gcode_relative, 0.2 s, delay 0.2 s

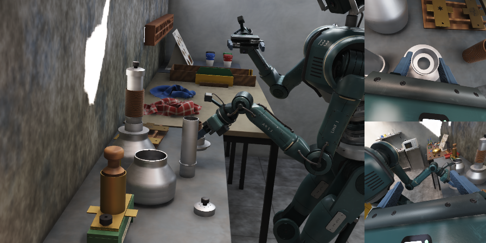R 361 -157 1192, -9 99 -13, 100 8 -2, 110. L 512 138 910, 68 -21 -70, -29 -96 0, 58. Base. Camera 423 1609 1393, 9 -96 -28, -99 -11 6

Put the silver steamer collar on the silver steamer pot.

T2 G91 G1 X-1.4 Y8.9 Z46.5 A0.5 B-0.2 C-0.4 S47.0
